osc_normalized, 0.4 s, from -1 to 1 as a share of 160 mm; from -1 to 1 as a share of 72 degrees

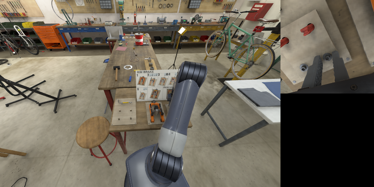R 435 -310 41, 0 1 -100, 42 91 0, 21. Camera 18 127 726, 67 -22 -71, -31 -95 0

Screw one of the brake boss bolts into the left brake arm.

[-0.004, 0.000, 0.000, 0.000, 0.000, 0.000, 1.00]
